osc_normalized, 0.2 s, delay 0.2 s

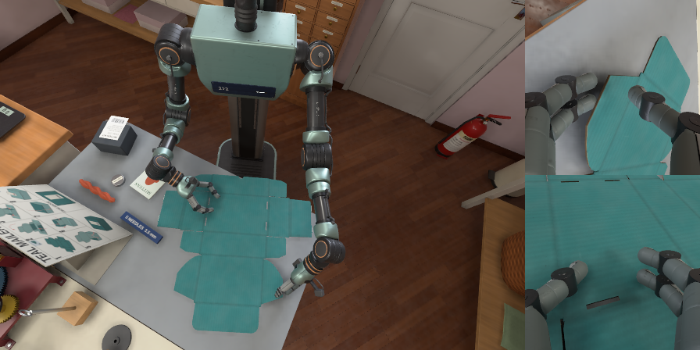R 478 -88 27, 31 81 -49, 95 -27 16, 48, tips 0 -33 146, 12 32 147, -12 31 146. L 770 194 34, 48 -46 -74, 37 -66 65, 30, tips 0 24 145, 12 -22 147, -12 -23 147. Base. Camera 778 68 914, -44 3 -90, -7 100 7

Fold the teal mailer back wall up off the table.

[-0.002, 0.001, -0.014, 0.004, 0.002, 0.000, 0.24, 0.000, -0.009, 0.002, 0.000, 0.000, 0.000, 0.000, 0.000, 0.000, -0.007, -0.079, 0.135, -0.026, -0.056, -0.063, 0.45, 0.000, 0.014, 0.000, 0.000, -0.019, 0.000, 0.000, -0.016, 0.004, 0.000, 0.000, 0.000]
